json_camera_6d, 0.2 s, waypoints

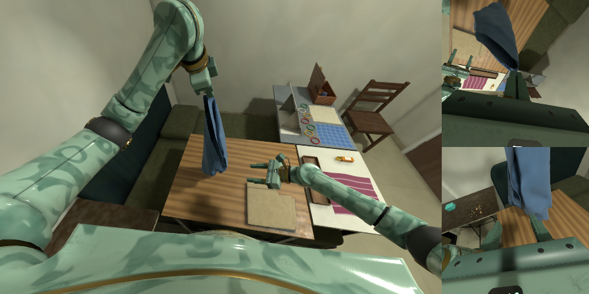R 133 113 639, -84 6 55, 33 -75 57, 60. L -35 -178 481, 21 25 94, -16 -94 29, 2. Base. Camera 1768, 0 -61 -79
{"right": {"position": [0.133, 0.113, 0.639], "rotation": [-0.443, -0.657, -0.611, 0.325, -0.752, 0.573], "gripper": 0.060}, "left": {"position": [-0.035, -0.178, 0.481], "rotation": [-0.964, 0.213, 0.161, -0.160, -0.944, 0.289], "gripper": 0.002}, "base": [0.000, 0.000, 0.000]}

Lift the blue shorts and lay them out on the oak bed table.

{"right": {"position": [0.133, 0.113, 0.638], "rotation": [-0.443, -0.657, -0.611, 0.325, -0.752, 0.573], "gripper": 0.060}, "left": {"position": [-0.035, -0.178, 0.480], "rotation": [-0.964, 0.211, 0.161, -0.159, -0.944, 0.288], "gripper": 0.001}, "base": [0.000, 0.000, 0.000]}
